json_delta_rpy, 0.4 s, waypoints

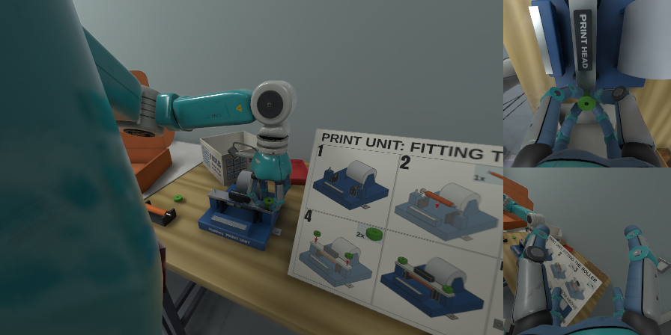R 430 -166 422, 40 91 -7, 85 -40 -36, 126, tips 0 -73 123, 72 0 123, 0 72 123, -72 0 123. L 340 299 87, 0 0 -100, 26 97 0, 19, tips 0 15 121, 16 0 121, 0 -17 122, -16 0 121. Base. Head 54 27. Camera 129 74 333, 52 72 -46, 81 -59 0

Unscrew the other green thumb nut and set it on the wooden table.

{"right": {"position": {"x": 1.0, "y": -0.7, "z": -0.4}}, "left": {"position": {"x": 2.0, "y": -1.1, "z": 1.8}, "rotation": {"roll": 0.0, "pitch": -0.5, "yaw": 38.6}, "thumb": {"thumb_x": 0.0, "thumb_y": 1.4, "thumb_z": 0.1}, "index": {"index_x": 1.2, "index_y": 0.0, "index_z": 0.1}, "middle": {"middle_x": 0.0, "middle_y": -1.0, "middle_z": 0.0}, "ring": {"ring_x": -1.1, "ring_y": 0.0, "ring_z": 0.1}}, "base": {"forward": -0.7, "left": 0.0, "turn_left": 0.1}, "head": {"pan": -0.2, "tilt": -0.2}}
